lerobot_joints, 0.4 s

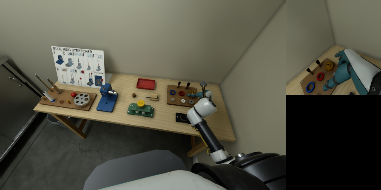R joints -12 29 107 -20 -58 124, 448 -444 965, 74 8 -66, 9 -100 -1, 72, tips 15 -12 123, 15 105 124, 6 44 75, -10 40 66, -21 39 60. Torso joints 448. Base. Camera 63 -20 1543, 60 -12 -79, -20 -98 0
{"j1.pos": -12.2, "j2.pos": 28.8, "j3.pos": 107.3, "j4.pos": -19.9, "j5.pos": -57.6, "j6.pos": 123.9, "grip.pos": 75, "thumb_x.pos": 15.1, "thumb_y.pos": -12.3, "thumb_z.pos": 123.0, "index_x.pos": 15.1, "index_y.pos": 105.2, "index_z.pos": 123.8, "middle_x.pos": 6.0, "middle_y.pos": 43.6, "middle_z.pos": 74.5, "ring_x.pos": -9.8, "ring_y.pos": 40.3, "ring_z.pos": 66.1, "little_x.pos": -21.4, "little_y.pos": 39.1, "little_z.pos": 59.9, "t1.pos": 447.8, "forward.pos": 0.0, "left.pos": 0.0, "turn_left.pos": 0.0}

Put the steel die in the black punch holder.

{"j1.pos": -12.6, "j2.pos": 29.1, "j3.pos": 107.5, "j4.pos": -21.1, "j5.pos": -59.1, "j6.pos": 125.2, "grip.pos": 74, "thumb_x.pos": 14.9, "thumb_y.pos": -12.0, "thumb_z.pos": 123.1, "index_x.pos": 15.9, "index_y.pos": 105.6, "index_z.pos": 124.2, "middle_x.pos": 6.1, "middle_y.pos": 43.9, "middle_z.pos": 74.7, "ring_x.pos": -9.8, "ring_y.pos": 40.3, "ring_z.pos": 65.9, "little_x.pos": -21.5, "little_y.pos": 38.5, "little_z.pos": 59.7, "t1.pos": 447.8, "forward.pos": 0.0, "left.pos": -0.1, "turn_left.pos": 0.0}
